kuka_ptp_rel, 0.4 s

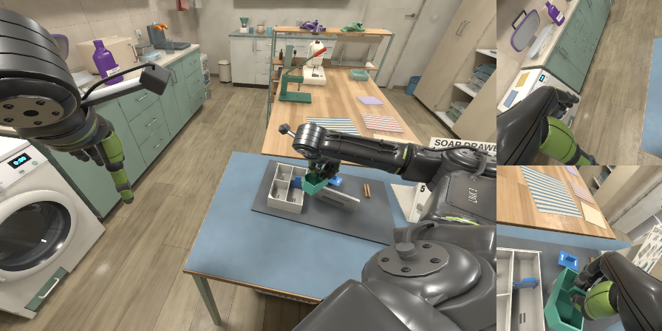R joints 40 80 -46 113 45 -105 113, 380 -515 160, 1 -5 -100, 5 -100 5, 2, tips 16 41 122, 21 57 125, 4 59 125, -12 54 122, -28 56 109. L joints 114 18 -81 108 79 -98 88, 427 -6 386, 0 0 -100, -100 0 0, 96, tips 15 12 123, 21 -106 124, 4 -106 125, -13 -107 122, -28 -104 102. Torso joints 451. Base. Camera 93 -50 629, 63 -42 -66, -55 -83 0

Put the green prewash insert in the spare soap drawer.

R: PTP_REL {A1 2.63, A2 -7.02, A3 -1.14, A4 1.85, A5 -7.40, A6 8.18, A7 -18.91}
R: GRIP(0.0)
L: PTP_REL {A1 0.00, A2 -0.05, A3 -0.01, A4 -0.01, A5 -0.01, A6 -0.01, A7 0.04}
